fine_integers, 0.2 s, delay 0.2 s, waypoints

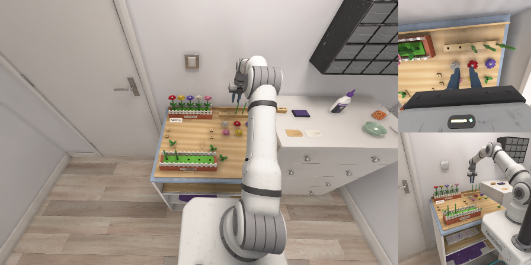R 757 -57 193, -1 0 -100, 2 -100 0, 22. Base. Head 2 51. Camera 0 152 793, 63 2 -78, 3 -100 0
75742,-5699,19330,31410,287,-181,2201,0,0,0,315,8897

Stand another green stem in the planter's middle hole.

79359,-9066,17677,31457,356,-42,2201,-8,3,-3,285,8881
